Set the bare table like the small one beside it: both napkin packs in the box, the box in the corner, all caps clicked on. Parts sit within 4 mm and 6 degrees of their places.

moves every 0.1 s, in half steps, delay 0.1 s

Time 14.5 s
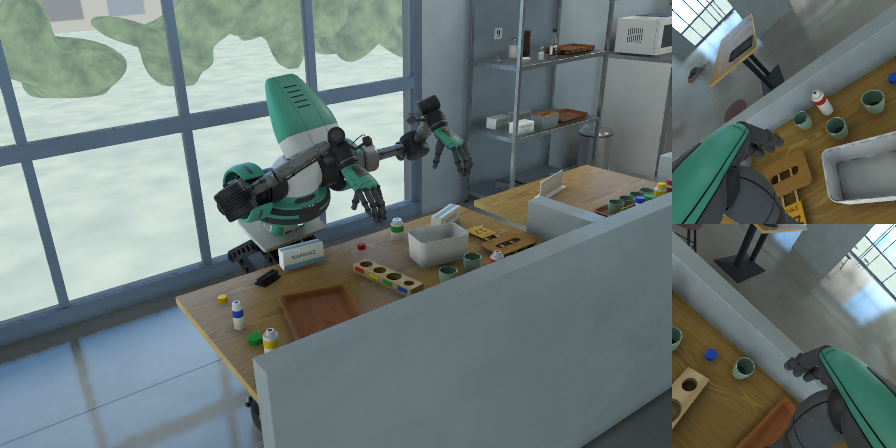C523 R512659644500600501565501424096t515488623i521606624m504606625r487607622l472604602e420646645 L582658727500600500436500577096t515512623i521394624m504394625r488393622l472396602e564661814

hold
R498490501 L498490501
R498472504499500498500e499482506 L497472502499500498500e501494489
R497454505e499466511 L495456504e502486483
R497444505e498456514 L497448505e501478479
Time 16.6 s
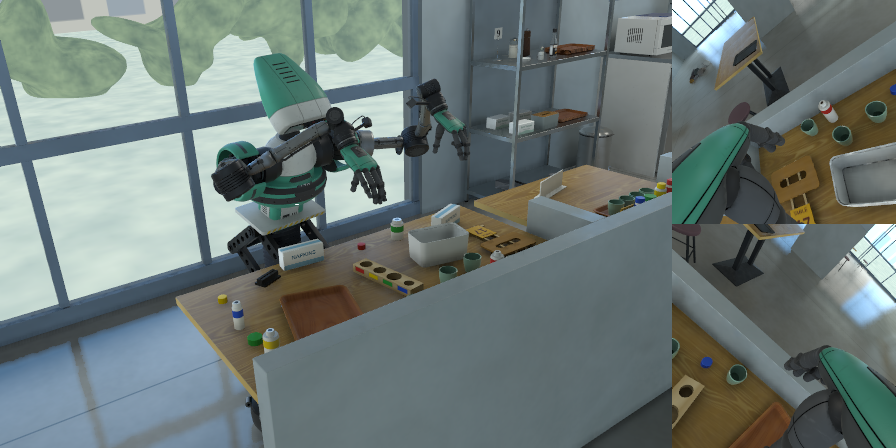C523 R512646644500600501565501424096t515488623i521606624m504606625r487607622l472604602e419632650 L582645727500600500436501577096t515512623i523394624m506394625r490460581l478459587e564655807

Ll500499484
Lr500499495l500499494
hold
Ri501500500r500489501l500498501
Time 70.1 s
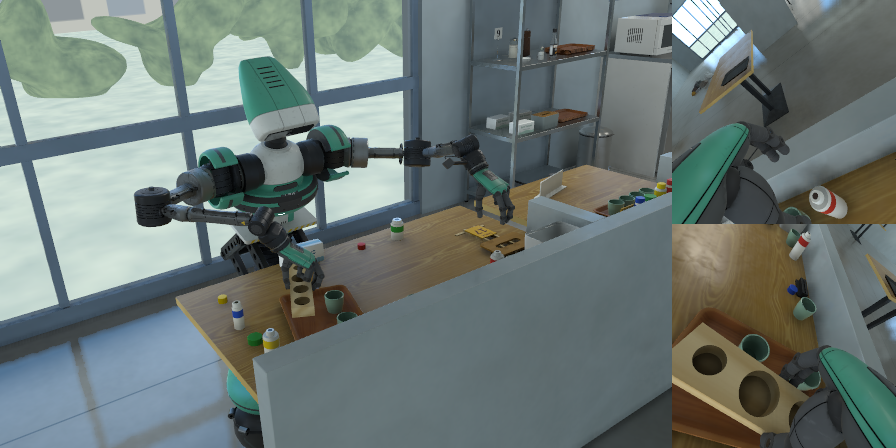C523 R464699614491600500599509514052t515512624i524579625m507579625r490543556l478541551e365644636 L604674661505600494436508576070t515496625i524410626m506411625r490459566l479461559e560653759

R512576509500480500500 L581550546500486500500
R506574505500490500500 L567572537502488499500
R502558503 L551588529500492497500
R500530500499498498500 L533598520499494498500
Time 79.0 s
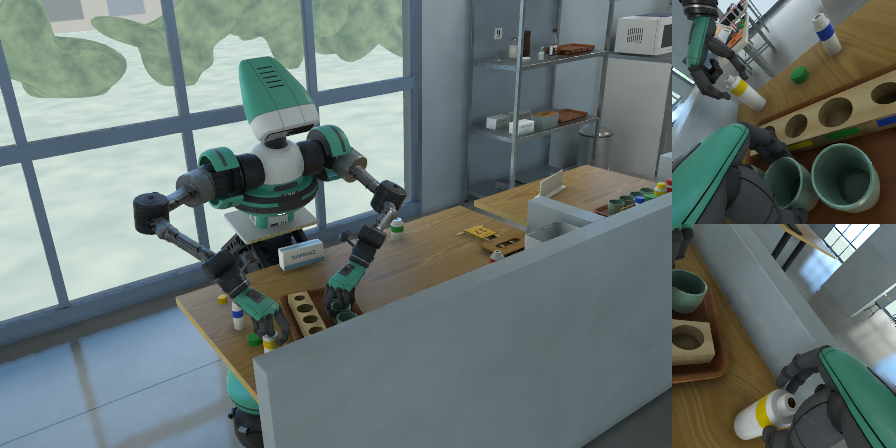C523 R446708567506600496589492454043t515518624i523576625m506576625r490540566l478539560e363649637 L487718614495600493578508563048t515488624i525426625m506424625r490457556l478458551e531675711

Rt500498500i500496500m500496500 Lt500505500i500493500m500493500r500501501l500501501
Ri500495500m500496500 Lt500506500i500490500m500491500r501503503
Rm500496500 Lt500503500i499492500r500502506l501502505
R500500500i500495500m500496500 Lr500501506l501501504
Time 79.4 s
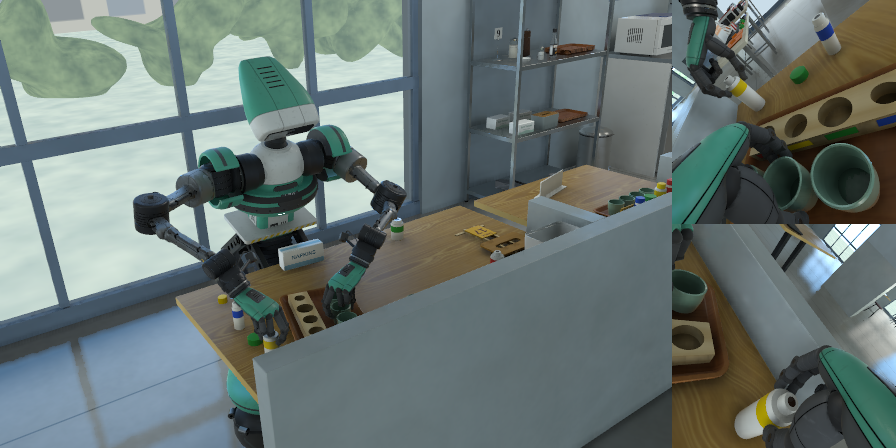C523 R446708567506600496589492454038t515518624i523570625m506571625r490540566l478539560e363649637 L487718614495600493578508563059t515492624i525419625m506418625r490459557l478459552e531675711

Ri500495500m500496500 Lt500499500l501502504
Ri500501500m500496500 Ll501501503
Rt500503500i500499500m500501500 Lr500500502
Rt500509499i500497499m500499499r500500499l501500499 Lr500500502l500500502
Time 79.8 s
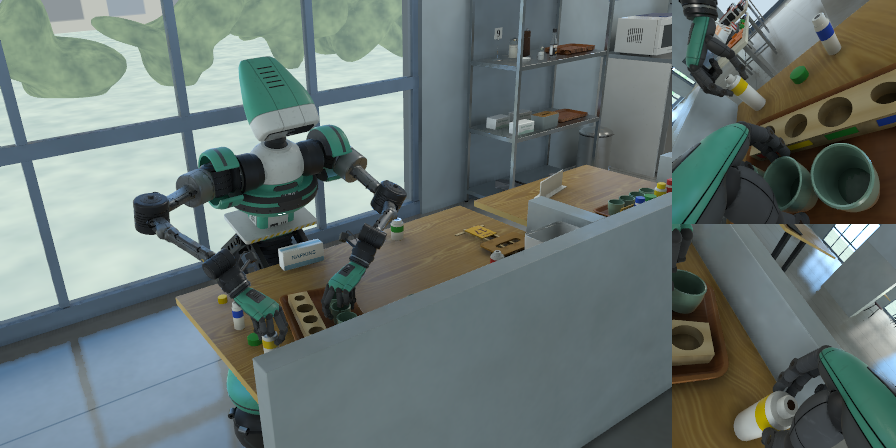C523 R446708567506600495589492455036t515516624i524567626m506567625r490540566l478539560e363649637 L487718614495600493578508563063t515493624i524414625m506414625r490460563l479461557e531675711

Rt501514498i499493498m500496498r500500497l501500497 Lr500500502
Rt500511498i499494498 Ll500500501
R501494502t501511499i499493499m500494499r500500497l501500497 L500494500r500500501l500500501
R503476508r500500497l501501497 L500472500
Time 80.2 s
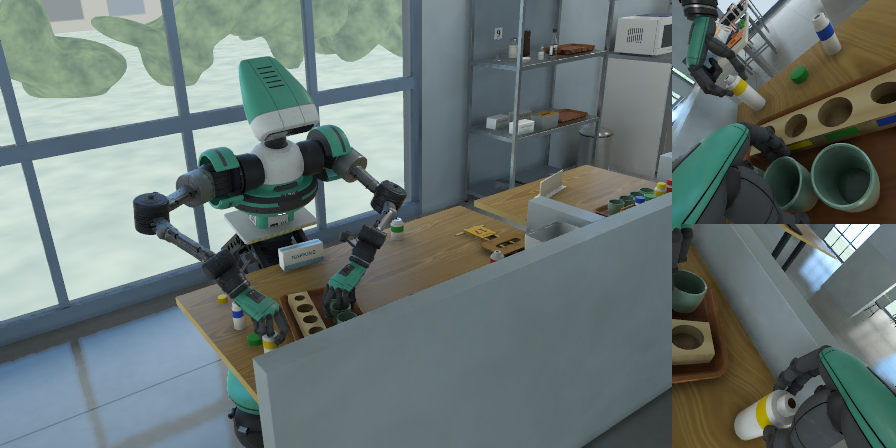C523 R446708567506600496589492454033t515519624i524566625m506568625r490540564l479539557e363649637 L487718614495600493578508563063t515493624i524414625m506414625r490460565l479461559e531675711

R508454517t501511498r500500497 L504446502500498500500t500497500i500503500m500503500e516474500
R523450543t501514498i499493498m500494498r500500497l500500498 L526438510498490501500t500495500i500505500m500505500
R537462570t501515497r500500497l500500498 L549446520500480500500t500499500i500501500m500501500
R546474586t501516497i499492497m500493497l500500498 L571464529500472500500t500495500i500502500m500502500l501499500
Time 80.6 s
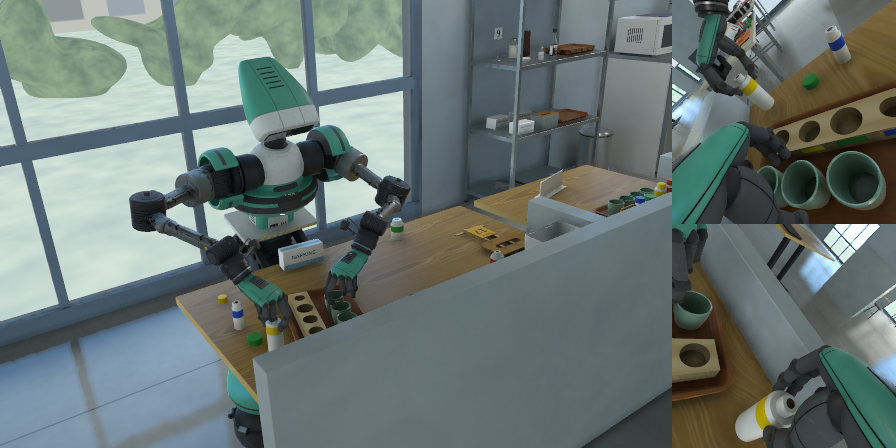C523 R450700573506600495589492454033t515519625i524566626m506567625r490540560l479540554e361647638 L491708615496600492574509567057t515489624i524418625m506418625r490460566l478461559e534671712

R549480589r500501498l500501498e492482506 L583482532500466500500t500498500i500502500m500502500
R549484591i499492498r500501498 L590492534500462500500t500496500
R547482590 L590492534500462500500t500491499i500505499m500505499r500500498l500500498
R545486587 L588496535501464502500t499500500i500501500m501500500r500500501l500500501
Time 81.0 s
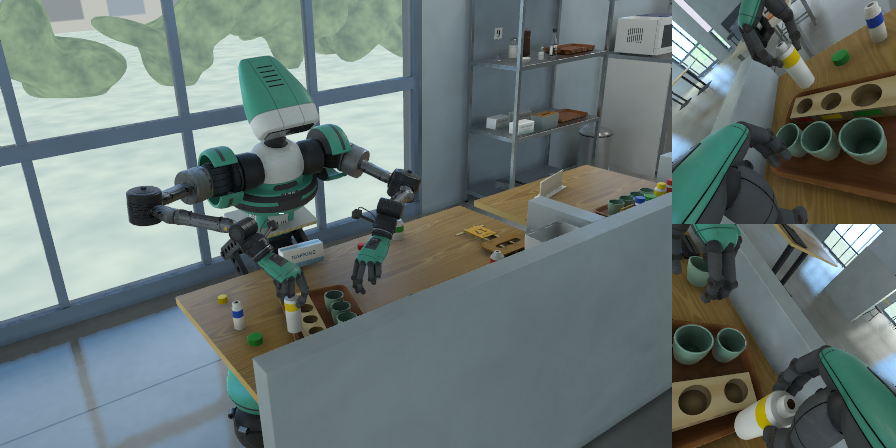C523 R460696592506600495589492454032t515519625i524565625m506566625r490541557l479541552e358644640 L509703622498600491554509584052t515486624i524420625m506420625r490460566l479461559e545669724

R542488576t502515497m500494498r499501499l500501499 L589492532500464500500t500502500i500499500m500499500r500500501l500500501
R529504556 L590492534500464500500r500500501
R516518533 L590492534500464500500e529488553
R505516513r500502499e505498496 L590494534500464500500e527486550
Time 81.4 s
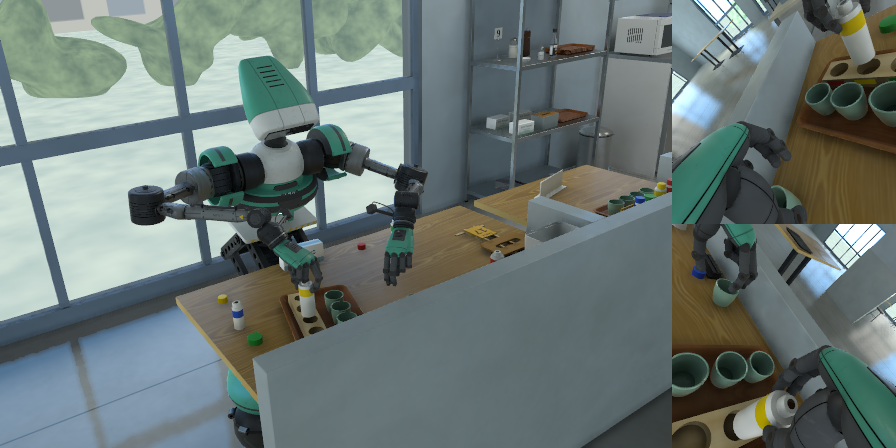C523 R468696607506600495589492454033t515519625i524566626m506567625r490541556l478542551e360643639 L529702629499600491529509595052t515486624i524420625m506420625r490460566l479461560e552669736

L589492532500462500500e520488548
L587490534500462500500e514488545
L588492535501464502500
L588494535501464502500
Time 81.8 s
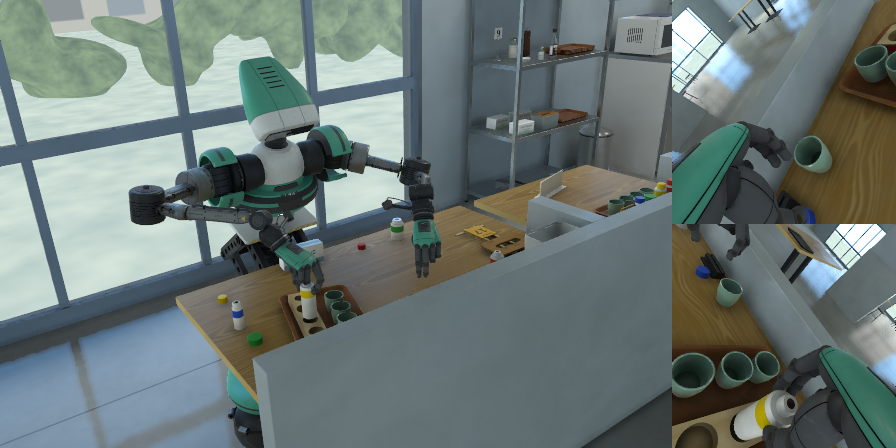C523 R468697607506600495589492454033t516519624i524566626m506567625r490543556l478542551e360643639 L549701636501600491501509600052t515486624i524420625m506419625r490460566l479461560e557666747

L590492534500464500500
R500498500 L589492532502464499500
L587492534502464499500
L588492535500462500500
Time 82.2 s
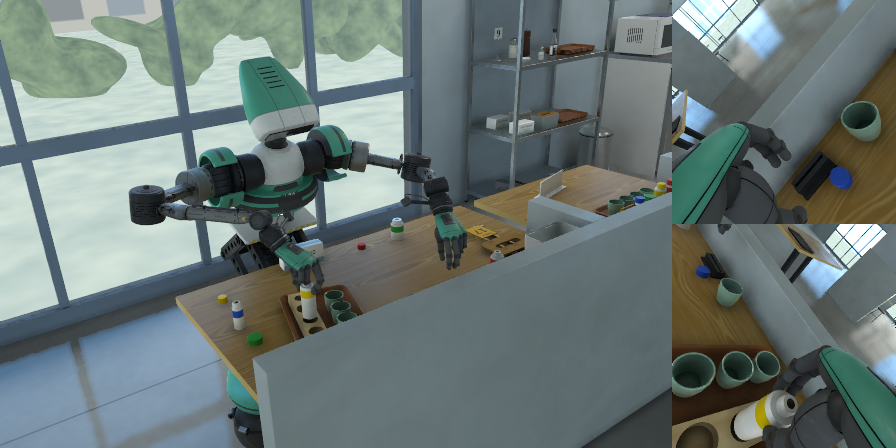C523 R468697607506600495589492454033t516519624i524566626m506567625r490543556l478542551e360643639 L568699644503600492474509596052t515487624i524420625m506419625r490460566l479461560e558664755

L588492535500462500500e505486519
L590492534500464500500
L589492532500464500500
L587492534500464500500
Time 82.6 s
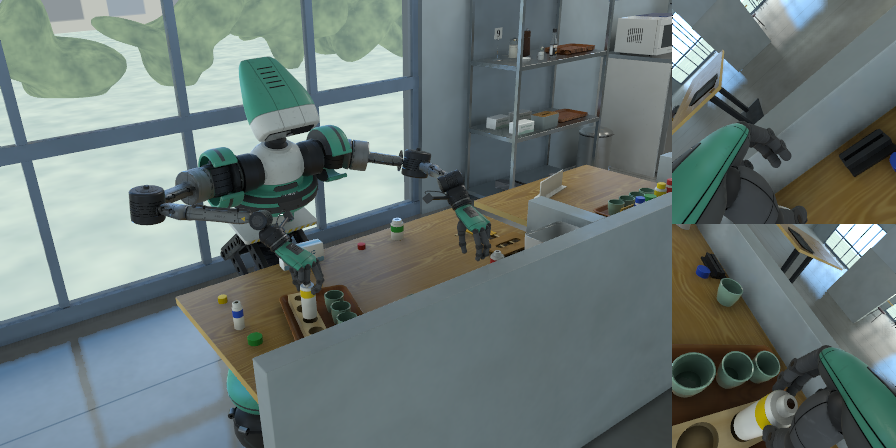C523 R468697608506600495589492454033t516519624i524566626m506567625r490543556l478542551e360643639 L588698651505600493448509585052t515487624i524420625m506419625r490460566l479461560e559662759

L583492532500464500500
L569494527502470499500
L550494519502478499500
L526496510
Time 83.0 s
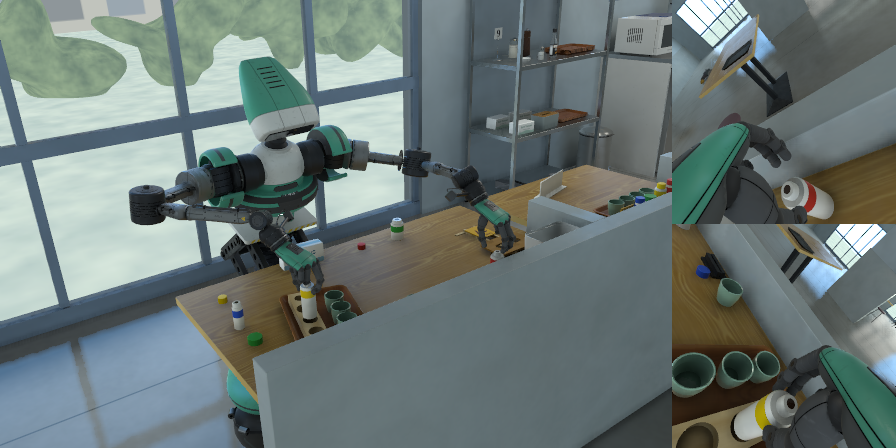C523 R468697608506600495589492454033t516519624i524566626m506567625r490543556l478542551e360643639 L605696657506600495429508570052t515487624i524420625m506419625r490460566l479461560e559661758

L508498504
L500500500499500498500
hold
hold
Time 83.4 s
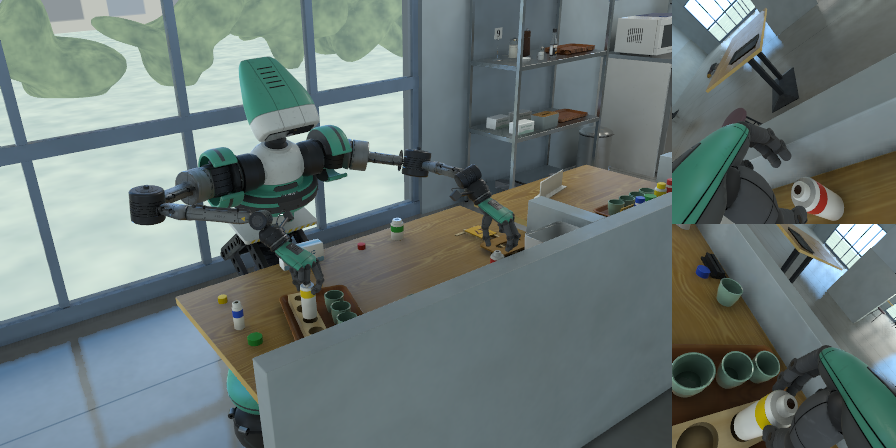C523 R468697607506600495589492454033t516519624i524566626m506567625r490543556l478542551e360643639 L607696658506600494427509568052t515487624i524420625m506419625r490460566l479461560e559661758

R502500499500496500500
R502502499501492502500
R502508499
R500512500 L500502503
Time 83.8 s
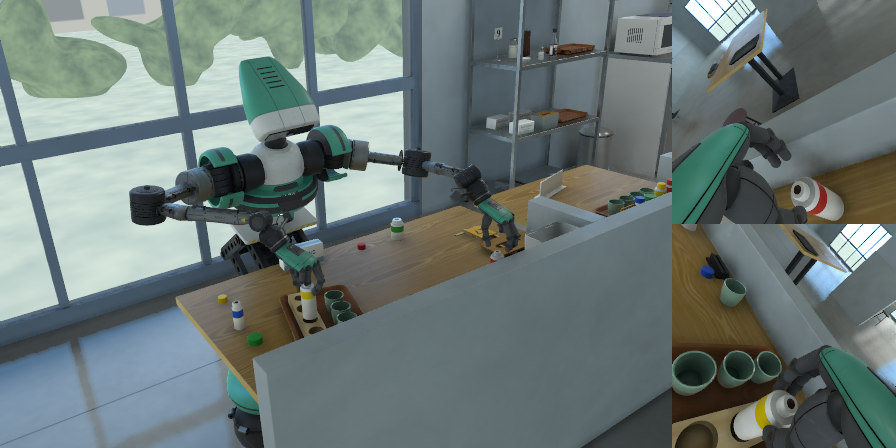C523 R468698607506600496590493457033t516519624i524566626m506567625r490543556l478542551e361643638 L607696658507600494427509568052t515487624i524420625m506419625r490460566l479461560e559661758

R500516500500498500500 L500520503
R500520500 L498540504500498500500
R501524502 L498548501
R501526502 L498544501e500506503
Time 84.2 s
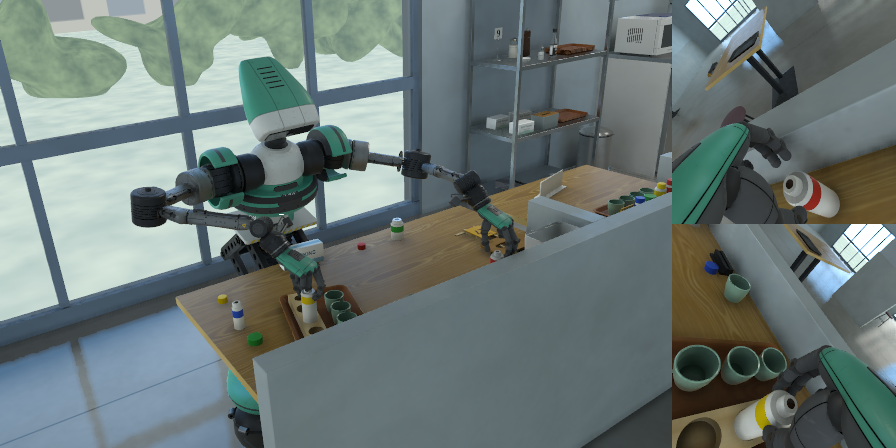C523 R469703607506600496591493458033t516519624i524566626m506567625r490543556l478542551e361644638 L607702659507600495427509567052t515487624i524420625m506419625r490460566l479461560e559663759

R498516501 L500526500
R498504501
hold
R500500500t501512498i499494498m500495498 Lt500497500i500503500m500502500
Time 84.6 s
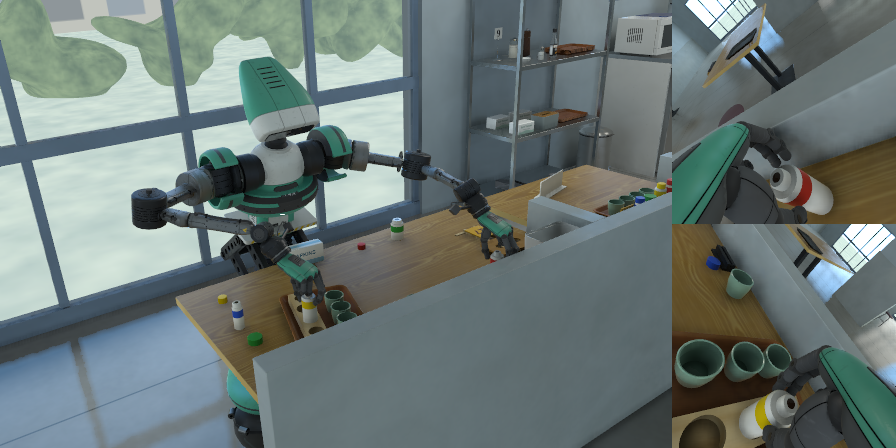C523 R469706607506600496591493458032t516519624i524566626m506567625r490543556l478542551e362645638 L607707659507600494427509567052t515487624i524420625m506419625r490460566l479461560e559664759

Rt500504500i500498500m500498500 Lt500494500i500505500m500505500
Rt500499500i500501500m500501500
Rt500499500i500501500m500501500 Lt500496500i500505500m500505500
Rt500498500i500502500m500502500 Lt500496500i500505500m500504500
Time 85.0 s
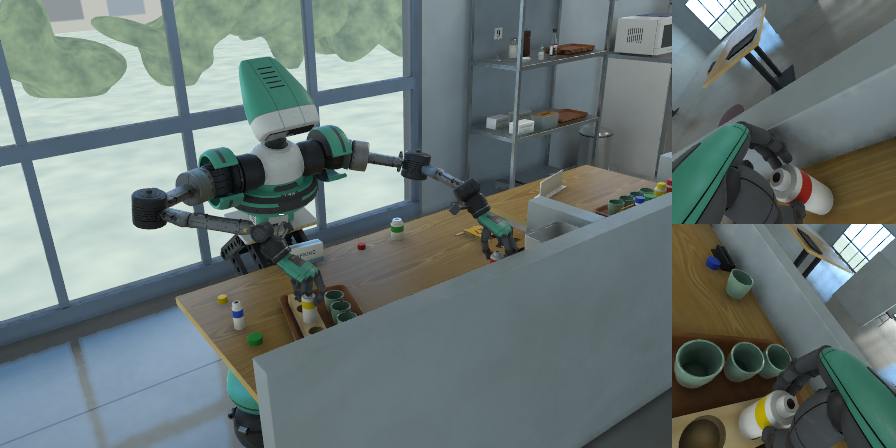C523 R469706607506600496591493458035t515517625i524567626m506568625r490543556l478542551e362645638 L607707659507600494427509567042t515482624i524424625m506424625r490460566l479461560e559664759

Rt500498500i500502500m500502500 Lm500504500
Rt500495500i500507500m500507500r500499501l500499501 Lt500501500i500504500m500504500
Ri499511500m500509500r500499502 Li500504500m500504500
Rt500499500r500498506l500499504 Li500504500m500504500
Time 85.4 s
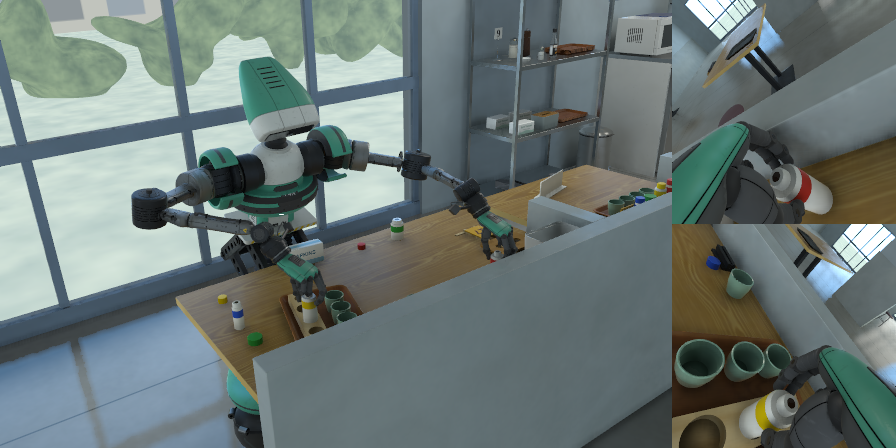C523 R469706607506600496591493458044t515514625i524572626m507573625r490542556l478541551e362645638 L607707658507600494427509567037t515481624i524429625m506429625r490460566l479461560e559664759

Rt500502500r500499504 Li500502500m500504500
Ri500501500l501499506 Li500499500m500502500
Rr500498503l501500503 Lt500493499i500502499r500500499l500500499
Rr500498503l500500503 Lt501488498i499504499m500503499r500500497l500500497
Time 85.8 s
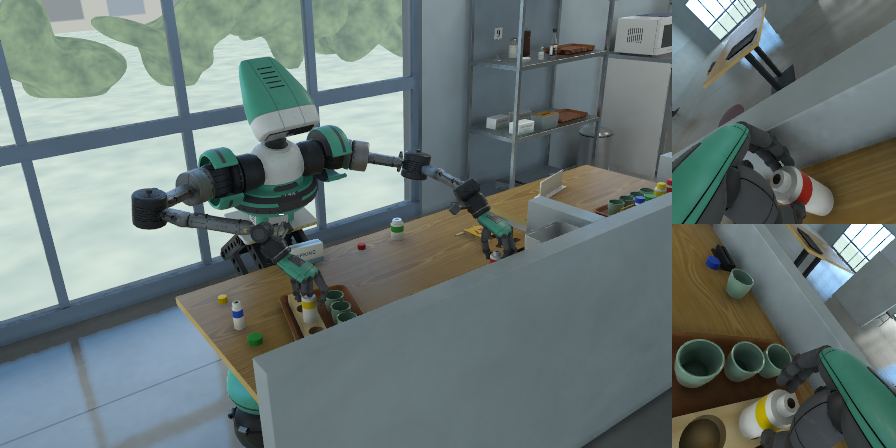C523 R469706607506600496591493458049t515515625i524579626m507578625r490541561l478540556e362645638 L607707658507600494427509567036t515482624i524431625m506432625r490460566l479461560e559664759

Rr500499503l500500502 Lt501485498i499506499m500505498
R498496501r500500502l500499502 L498494501t501487498r500500497l501500497
R496474501 L498472501t500487498i499507499m500507498r500500497l501499498
R489450499r500501501 L496446498500502500500i499508498l501499498
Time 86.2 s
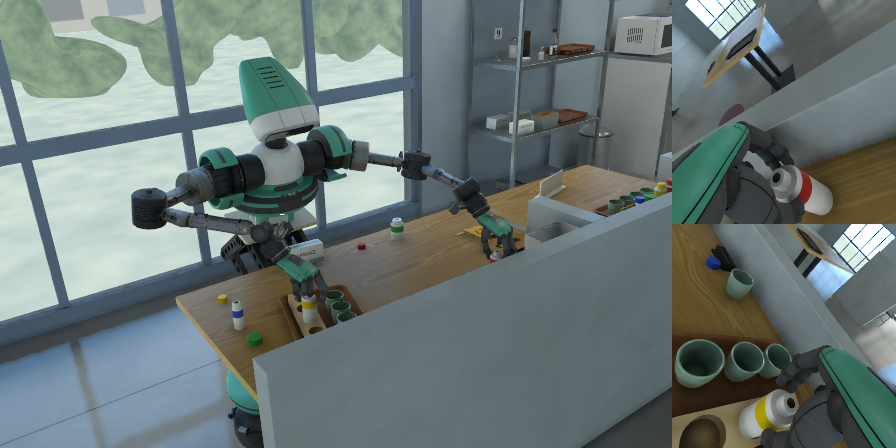C523 R468705607506600496591493458049t515515625i524579626m507578625r490539565l478539559e362645638 L607706659506600495427508567033t515479624i523432625m506431625r490460563l479461556e559664759

R464442496r500501501 L479428489500506500500t500486497r500500497l500500498
R434450490 L456428479500512500500t501485497l500500498
R414464484 L430448469500518500500r500499497l500500498
R404480481 L414474461500524500500r500499497l500499498
